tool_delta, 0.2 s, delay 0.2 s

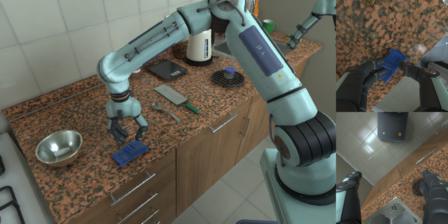R 577 361 862, 0 100 0, -100 0 7, 152, tips 0 -92 177, 15 90 178, -15 90 178. L -152 586 588, 5 100 1, 99 -4 -9, 30, tips 0 27 177, 15 -26 178, -15 -26 178. Camera 658, -2 63 78, 100 2 0

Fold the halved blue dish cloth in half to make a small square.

R500500500 L504513498498502465501t500500500i500500500m500500500
